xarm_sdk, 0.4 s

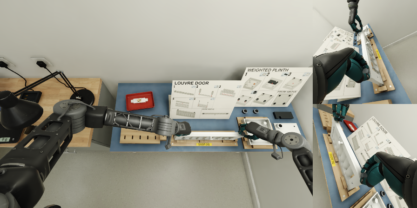R 483 -414 970, 1 0 -100, 59 81 0, 13, tips 15 32 124, 24 60 125, 6 61 125, -10 42 56. L 391 -78 970, 0 0 -100, -45 89 0, 14, tips 15 -32 124, 23 -61 125, 6 -61 125, -10 -43 56. Base. Head 16 67. Camera 216 16 1732, 38 10 -92, 27 -96 0
right.set_servo_cartesian([482.8, -413.5, 970.3, 179.9, 0.6, 143.6])
right.set_gripper_position(119)
right.move_thumb(14.8, 31.9, 123.8)
right.move_index(23.8, 60.0, 124.5)
right.move_middle(6.0, 60.7, 125.4)
right.move_ring(-10.0, 42.5, 56.0)
left.set_servo_cartesian([391.0, -77.9, 970.2, 179.8, 0.2, -153.0])
left.set_gripper_position(126)
left.move_thumb(15.2, -31.8, 124.3)
left.move_index(23.4, -60.8, 125.1)
left.move_middle(6.1, -61.3, 124.6)
left.move_ring(-10.1, -42.8, 55.6)
base.move(0.0, 0.0, 0.0)
head.move(15.6, 67.0)

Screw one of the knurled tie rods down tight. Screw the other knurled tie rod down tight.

right.set_servo_cartesian([483.2, -413.7, 970.3, 179.5, 0.8, 118.6])
right.set_gripper_position(5)
right.move_thumb(16.4, 46.6, 119.0)
right.move_index(22.7, 54.6, 122.6)
right.move_middle(5.4, 50.7, 120.4)
right.move_ring(-10.0, 43.2, 55.3)
left.set_servo_cartesian([392.4, -78.4, 971.2, 179.8, -0.1, -178.1])
left.set_gripper_position(0)
left.move_thumb(15.3, -46.8, 119.3)
left.move_index(22.4, -50.8, 122.1)
left.move_middle(6.1, -56.3, 122.6)
left.move_ring(-10.1, -42.8, 55.5)
base.move(0.0, 0.1, 0.0)
